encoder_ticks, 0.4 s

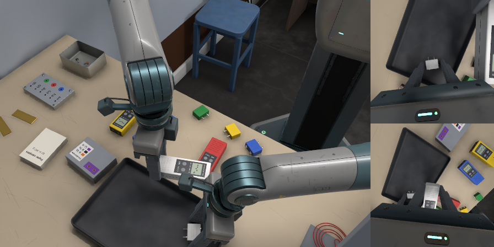R joints 113 48 -120 94 104 -77 -64, 637 -349 126, 0 0 -100, -97 -25 0, 44. L joints 84 -11 -95 50 90 -66 -6, 706 -225 21, 11 -27 -96, -92 -39 0, 55. Torso joints 639. Camera 985 -122 794, -56 -26 -78, -42 91 0
3329,2590,684,3118,3233,1176,1323,44,3008,1921,967,2613,3073,1295,1977,55,639

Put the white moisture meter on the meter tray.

3328,2595,685,3114,3233,1175,1315,34,3016,1924,962,2620,3082,1296,1980,55,640
